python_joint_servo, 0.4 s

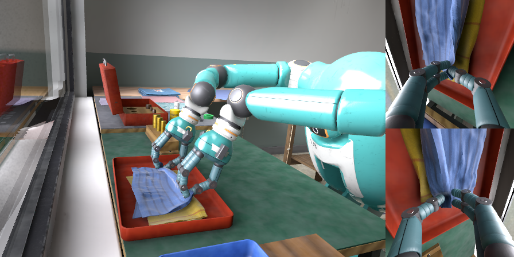R joints 105 45 -76 87 60 -74 73, 660 -78 32, 48 -2 -88, 87 -4 48, 12, tips 0 -18 145, 12 11 147, -12 11 146. L joints 102 55 -72 95 -118 72 -115, 650 131 48, 49 -2 -87, -87 3 -49, 0, tips 0 6 143, 12 -7 145, -12 -7 145. Torso joints 388. Base. Camera 865 696 349, -35 -90 -25, -94 34 6
right.servo_j([1.832, 0.785, -1.327, 1.517, 1.041, -1.295, 1.270])
right.gripper.move(0.012)
right.move_thumb(0.000, -0.018, 0.145)
right.move_index(0.012, 0.011, 0.147)
right.move_middle(-0.012, 0.011, 0.146)
left.servo_j([1.778, 0.967, -1.265, 1.658, -2.064, 1.263, -2.008])
left.gripper.move(0.000)
left.move_thumb(0.000, 0.006, 0.143)
left.move_index(0.012, -0.007, 0.145)
left.move_middle(-0.012, -0.007, 0.145)
torso.move(0.388)
base.move(0.000, 0.000, 0.000)

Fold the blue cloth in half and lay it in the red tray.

right.servo_j([1.832, 0.792, -1.322, 1.534, 1.062, -1.314, 1.271])
right.gripper.move(0.014)
right.move_thumb(0.000, -0.020, 0.146)
right.move_middle(-0.012, 0.012, 0.146)
left.servo_j([1.777, 0.970, -1.265, 1.667, -2.066, 1.266, -2.002])
left.gripper.move(0.025)
left.move_thumb(0.000, 0.026, 0.145)
left.move_index(0.012, -0.025, 0.146)
left.move_middle(-0.012, -0.025, 0.146)
